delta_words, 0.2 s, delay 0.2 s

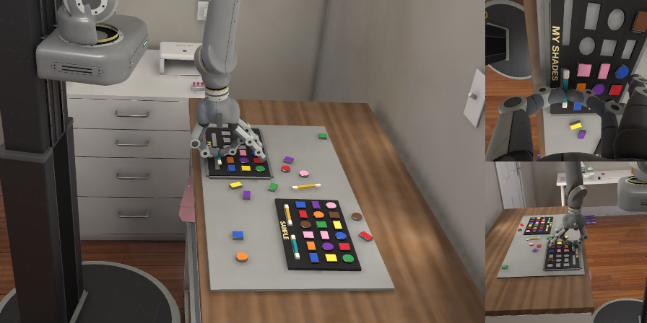R 7 866 1462, 9 100 2, 99 -9 12, 1, tips 0 -14 158, 30 114 166, 0 10 160, -30 114 166. Base. Camera 899, 4 52 86, 100 -8 0

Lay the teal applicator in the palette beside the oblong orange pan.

R left 3 down 4 near 3 cw 1 close 1t500501499i500501500m500498499r500500500 B500500500
